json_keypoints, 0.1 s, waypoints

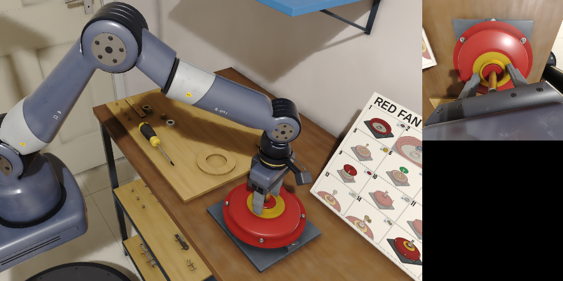R 508 -340 82, 0 0 -100, -96 -29 0, 64. Base. Camera 52 -738 715, 46 63 -62, 82 -57 3
{"arm": {"points": [508.2, -340.7, 202.1, 548.7, -328.4, 82.2, 467.9, -352.4, 82.1]}, "base": [0.0, 0.0, 0.000]}

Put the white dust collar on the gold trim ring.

{"arm": {"points": [508.0, -340.9, 222.1, 548.7, -328.4, 102.3, 467.9, -352.4, 102.0]}, "base": [-0.3, -0.3, 0.000]}
